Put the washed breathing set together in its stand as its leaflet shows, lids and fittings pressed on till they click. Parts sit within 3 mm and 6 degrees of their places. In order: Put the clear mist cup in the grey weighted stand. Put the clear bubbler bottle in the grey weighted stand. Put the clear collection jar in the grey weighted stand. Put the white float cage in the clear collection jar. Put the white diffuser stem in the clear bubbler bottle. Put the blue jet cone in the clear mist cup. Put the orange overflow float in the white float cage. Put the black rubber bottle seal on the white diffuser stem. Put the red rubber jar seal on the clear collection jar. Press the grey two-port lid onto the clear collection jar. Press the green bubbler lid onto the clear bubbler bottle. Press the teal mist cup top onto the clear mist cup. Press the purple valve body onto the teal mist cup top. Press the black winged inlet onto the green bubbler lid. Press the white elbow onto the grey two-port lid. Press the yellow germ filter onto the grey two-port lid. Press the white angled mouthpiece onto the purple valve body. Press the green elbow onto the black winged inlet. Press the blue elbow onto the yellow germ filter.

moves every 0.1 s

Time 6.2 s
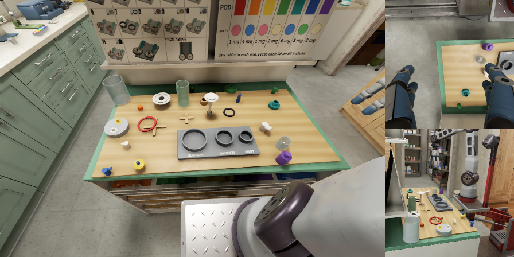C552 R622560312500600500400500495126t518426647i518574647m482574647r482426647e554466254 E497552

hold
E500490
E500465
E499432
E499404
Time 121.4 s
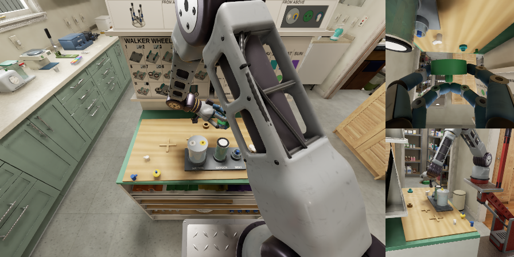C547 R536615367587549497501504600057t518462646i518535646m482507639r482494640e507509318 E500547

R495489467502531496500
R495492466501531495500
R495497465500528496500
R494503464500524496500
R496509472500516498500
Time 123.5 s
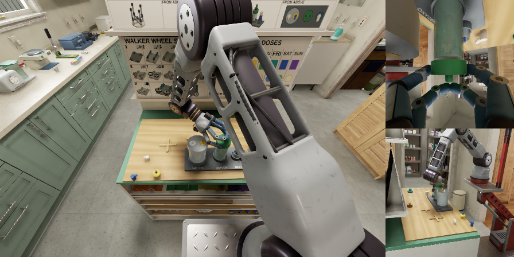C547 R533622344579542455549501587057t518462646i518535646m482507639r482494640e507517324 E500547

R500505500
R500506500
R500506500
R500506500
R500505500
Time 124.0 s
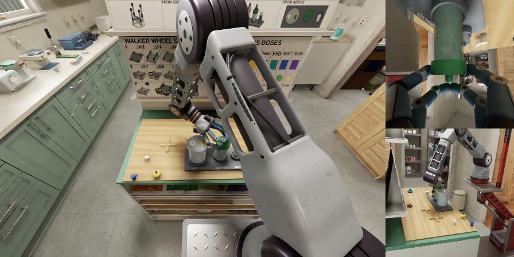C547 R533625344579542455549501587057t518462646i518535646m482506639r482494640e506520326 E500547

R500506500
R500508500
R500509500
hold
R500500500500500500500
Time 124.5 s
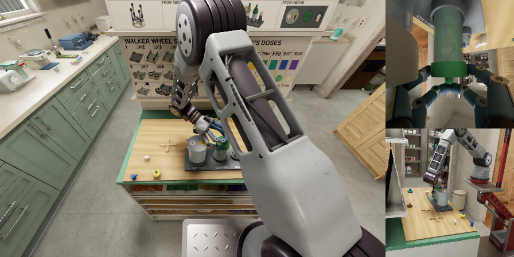C547 R533626345579542455550500587057t517462646i518535646m482507639r482494640e506521326 E500547

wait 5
R500500500
hold
hold
hold
R500500500
hold
hold
hold
Rt500524495i501467490m500495498
Rt500510499i500485498m500498499r500502499
Rt500499500i500500501m500501500r500499500
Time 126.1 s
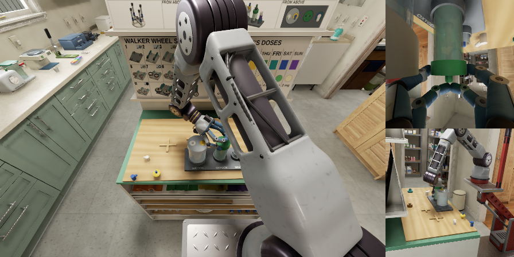C547 R533625344579542455550500587059t518461647i518536647m482507640r482494640e506520326 E500547

Ri500501500
Rr500499500
Rt500500499i500500499m500501500r500499500
Rt500498500i500501500m500502500r500498500
Rt500494500i500505500m500509502r500491502
Rt500491500i500510500m500521505r500480505
Rt500490500i500511500m500528506r500472506
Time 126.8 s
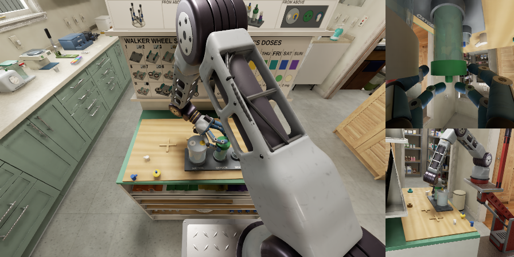C547 R533625344579542455550500587076t518452646i518544647m482521643r482480643e506520326 E500547

Rm500528504r500472504
Rt501497500i500503500m500519502r500479502
Rt501501501i500499500m500511501
Rt500502500r500494500
Rt500503500i500498500
Rt500503500i500498500
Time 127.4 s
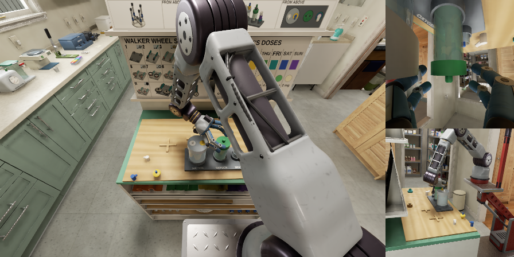C547 R533625344579542455550500587082t518450647i518548647m482546647r482454646e506520326 E500547

hold
Rt500503500
Rt500502500
Rt500501500r500501500
R500494500t500503500i500496500m500496500r500505500
R500486500t500507500i500492500m500493500r500508500
R500472500t500510500i500490500m500490500r500511500
R500458501t500511500i500489500m500489500r500511500
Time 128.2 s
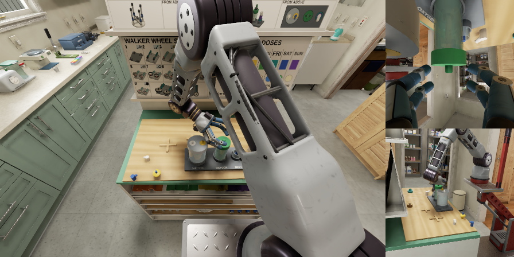C547 R533621344579542455550500587068t518458647i518542647m482541647r482459646e507515323 E500547

R500447501t500511500i500488500m500488500r500511500
R500442500t500505500i500495500m500495500r500505500
R506441498500500501500t500505500i500495500m500495500r500505500
R514443496501500502500t500503499i500496499m500495499r500504499
R530453493503500505500t500510498i500486497m500485496r500513497
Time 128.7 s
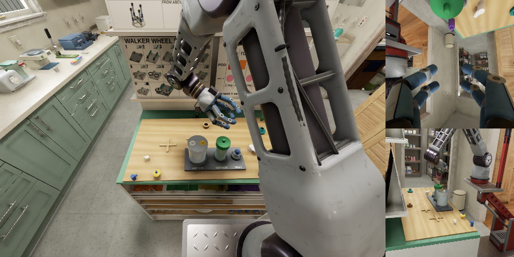C547 R536589344578545456549500587043t518471647i518529647m482529647r482472646e516496309 E500547

R544465491506500510500t500502500i500498500m500499500r500501500
R555479496507500513500
R558490503508500514500
R558500514508500514500
R555506522509500515500
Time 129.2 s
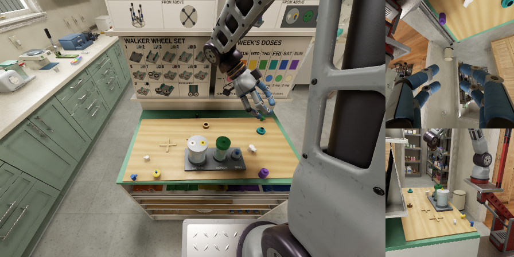C547 R563579344565566463550501587038t518473646i518527647m482527647r482473646e537481294 E500547

R551512531509500515500
R547514535509500515500
R543517540509500515500
R540519542510500515500
R537523543510499515500
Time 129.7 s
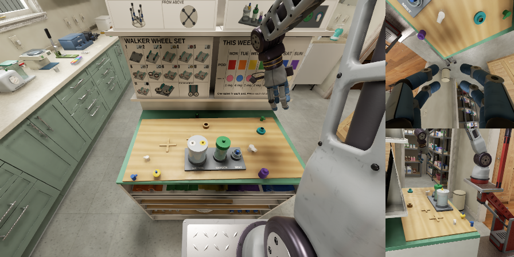C547 R588588364542587475550501586038t518473646i518527647m482528647r482473646e552484299 E500547

R535526544510499515500
R532531544509500514500
R529536542508500513500
R523544534506500510500
R516551524504500506500
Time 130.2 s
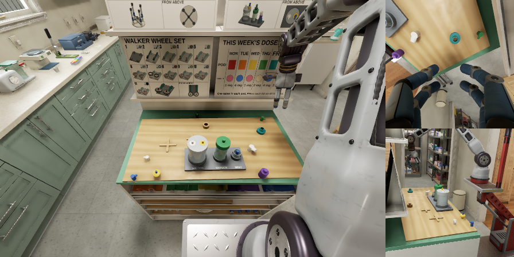C547 R604605385520597487550501587038t518473646i518527647m482528647r482473646e567498314 E500547

R507558514
R501561505502499501500
R498559501
R499554500
R499542500
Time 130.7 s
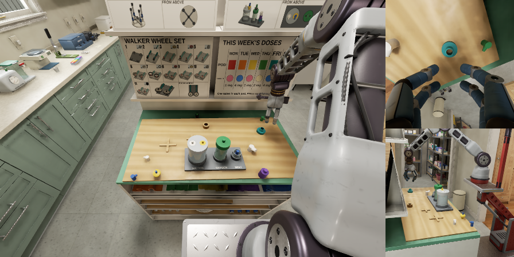C547 R606633389518598490549500587038t518473646i518527647m482528647r482473646e573513327 E500547

R499528500
R499513500
R499505500
hold
R500500500
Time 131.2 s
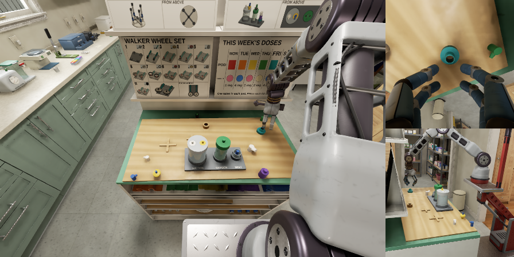C547 R606643389518598490549500587038t518473646i518527647m482528647r482473646e573517329 E500547

hold
R500504500
R500508501
R499514501
R499519501
R499520500
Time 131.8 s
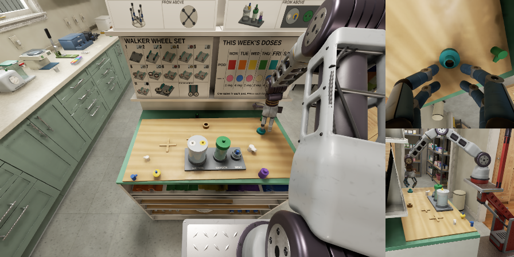C547 R605649389518598490549500587038t518473646i518527647m482528647r482473646e574521332 E500547

R500515500
R500511500
R500508500
R500505500
hold
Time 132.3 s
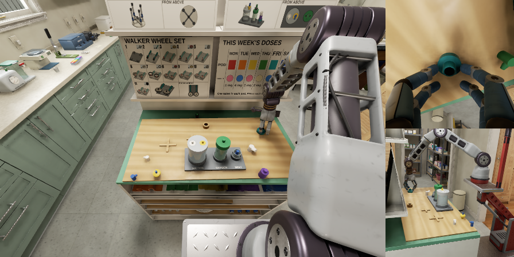C547 R605655389518598490549500587038t518473646i518527647m482528647r482473646e574525334 E500547

hold
hold
R500499499t500502500i500497500m500497500r500502500
R500498499t500506500i500494500m500493500r500506500
R500498499t500509500i500490500m500490500r500509500
Rt500511500i500489500m500489500r500511500
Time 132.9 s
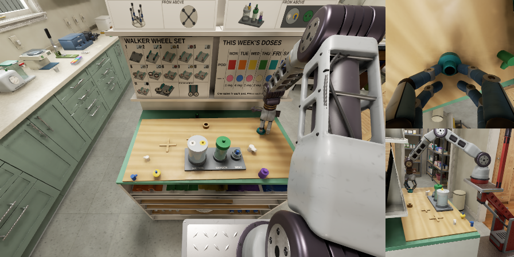C547 R605654389518598490549500587028t518478646i518522647m482522647r482478646e574524333 E500547

Rt500503499i500494498m500494498r500505499
Rt500509496i500485494m500485494r500513495
Rt500518492i500473487m500477488r500523489
Rt500522490i500470485m500474487r500526487
R500499500m500483491r500517491
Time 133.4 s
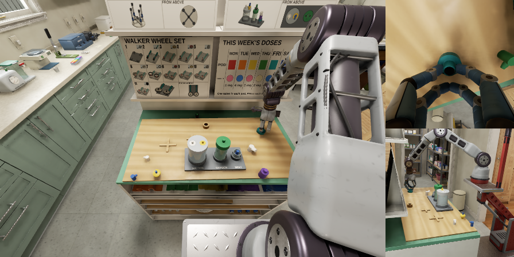C547 R605654389518598490549500587019t518482646i518517646m482505641r482494641e574524333 E500547

R499493499t500523490i500469485m500482491r500518491
R496486496
R487481488
R478479480
R470478472499500500500
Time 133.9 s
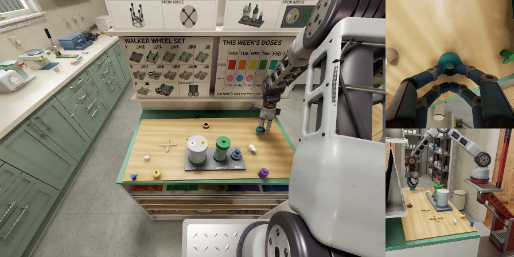C547 R599646383518598490549499587019t518483646i518518646m482504642r482494642e571516329 E500547

R464480467
R461483464
R461484463
R461486463499501500500
R461487463
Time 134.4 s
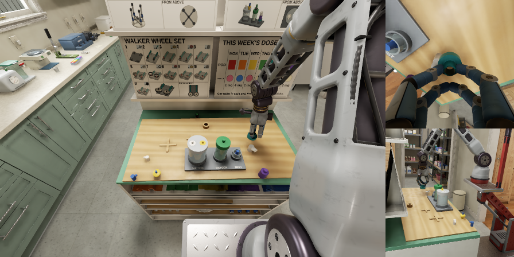C547 R578637363519598489550500587019t518483646i518518646m482504642r482494642e559499318 E500547

R460489463
R461490463498500501500
R464494466
R469498470
R478503479
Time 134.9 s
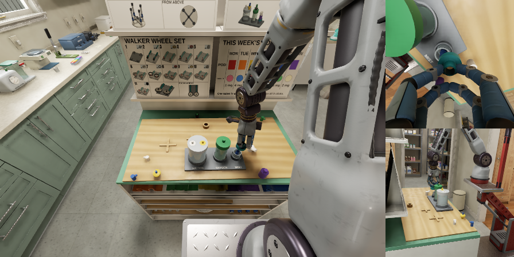C547 R559634345518598488549501587019t518483646i518518646m482504642r482494642e548490308 E500547

R486506488
R494505494
hold
R500500500
hold
hold
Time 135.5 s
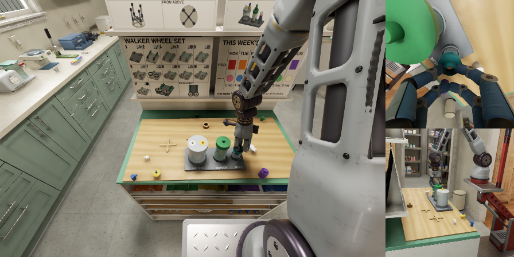C547 R556635343518598488550502587019t518483646i518518646m482504642r482494642e546490308 E500547

R500502500
R501504500
R501506500501500499500
R500506500
R500505500
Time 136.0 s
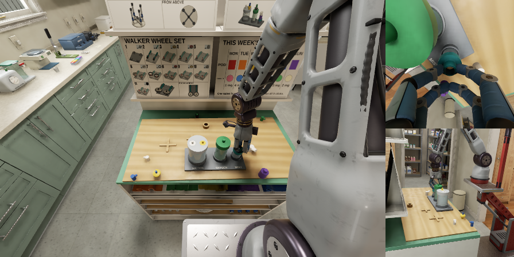C547 R557637343519598489550501587019t518483646i518518646m482504642r482494642e545491310 E500547

R500505500
R500505500
R500506500
R500505500
R500505500
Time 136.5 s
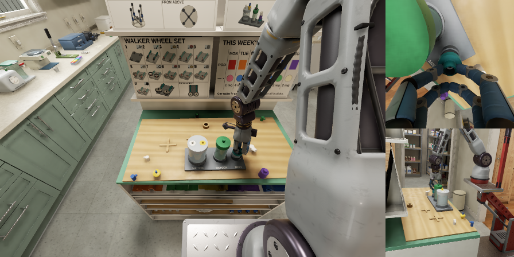C547 R557640343519598489550501587019t518483646i518518646m482504642r482494642e545493312 E500547

R500505500
R500506500
R500506500
R500505500
R500506500
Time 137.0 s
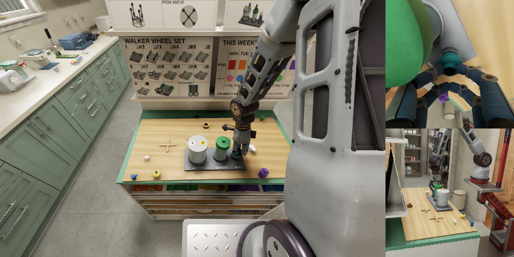C547 R557643343519598489550501587019t518483646i518518646m482504642r482494642e545494314 E500547

R500507499
hold
R500500500500500500500
hold
hold
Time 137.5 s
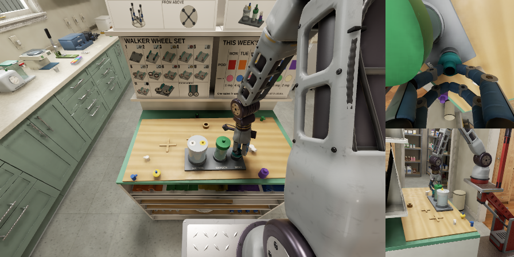C547 R557643343518598490550500587019t518483646i518518646m482504642r482494642e546494314 E500547

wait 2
Ri500468484r500518490
Rt500518492i500473488m500486492r500515492
Rt500507498i500489497m500494498r500506498
R500501500t500499500i500500501m500500501r500500501
Ri500501500m500501500r500499500
hold
Rt500499500i500500499m500500499r500500499
Rt500498500i500502500m500502500r500498500
R500500500t500493500i500507500m500509501r500491501
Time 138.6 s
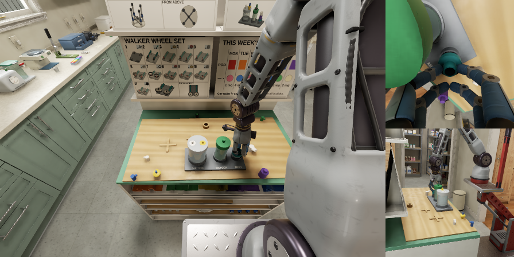C547 R557643343518598489550500587025t518480646i518521646m482507642r482491643e546494314 E500547

R500499499t500490500i500512500m500518503r500484502
R503496497t500488500i500516500m500521503r500481503
R507492494499500499500i500510500m500518502r500484502
R515491487498503497500t500496500i500503500m500511501
R522492480497507494500m500506501r500494501
